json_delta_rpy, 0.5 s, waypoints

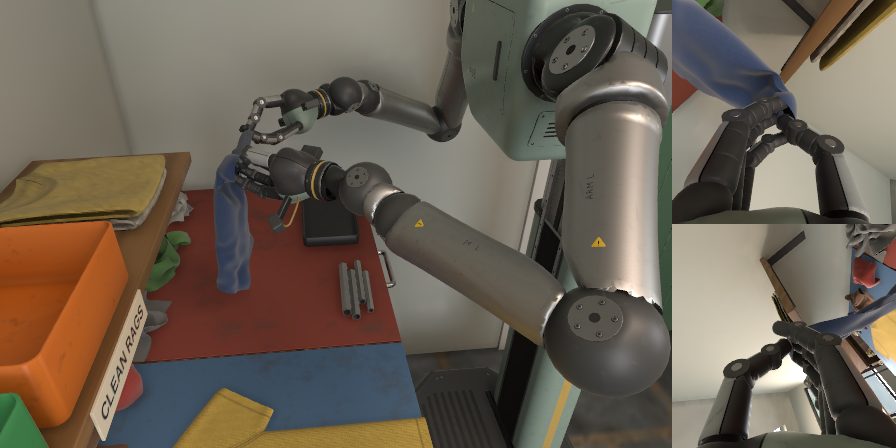R 551 -94 1151, 84 55 -5, -30 38 -87, 0, tips 0 0 141, 23 -3 143, 0 12 148, -23 15 151. L 552 80 1154, 80 -59 -7, 36 38 85, 0, tips 0 1 142, 23 -4 146, 0 -14 149, -23 2 143. Base. Camera 444 830 1511, -5 -84 -54, -100 7 -3

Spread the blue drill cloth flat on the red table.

{"right": {"position": {"x": 0.1, "y": 2.0, "z": 2.0}, "rotation": {"roll": 0.5, "pitch": -0.1, "yaw": -0.2}, "grip": 0.01, "thumb": {"thumb_x": 0.0, "thumb_y": 7.6, "thumb_z": -4.2}, "index": {"index_x": 0.0, "index_y": -0.1, "index_z": 0.0}, "middle": {"middle_x": 0.0, "middle_y": -14.0, "middle_z": -5.5}, "ring": {"ring_x": 0.0, "ring_y": -17.8, "ring_z": -8.1}}, "left": {"position": {"x": 4.0, "y": -0.3, "z": -4.0}, "rotation": {"roll": 1.0, "pitch": 0.1, "yaw": 1.3}, "thumb": {"thumb_x": 0.0, "thumb_y": -10.3, "thumb_z": -5.9}, "index": {"index_x": 0.0, "index_y": 6.9, "index_z": -3.2}, "middle": {"middle_x": 0.0, "middle_y": 17.0, "middle_z": -6.5}, "ring": {"ring_x": 0.0, "ring_y": 0.1, "ring_z": -0.1}}, "base": {"forward": -0.6, "left": 0.0, "turn_left": 0.0}}
